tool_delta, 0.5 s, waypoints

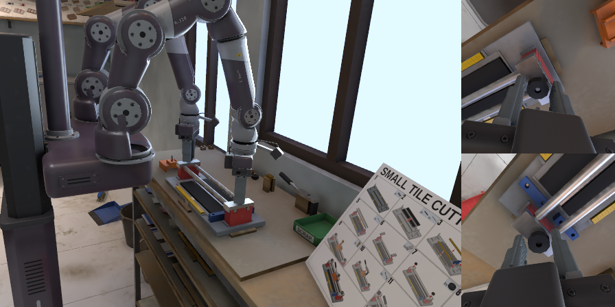R 49 384 839, 0 100 0, 5 0 100, 37. L -124 386 1144, 0 100 0, 16 0 99, 37. Base. Camera 497, 2 30 95, 100 -6 0

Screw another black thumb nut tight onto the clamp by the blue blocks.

R500500500500499513463 L500500500500500512463 B500500500
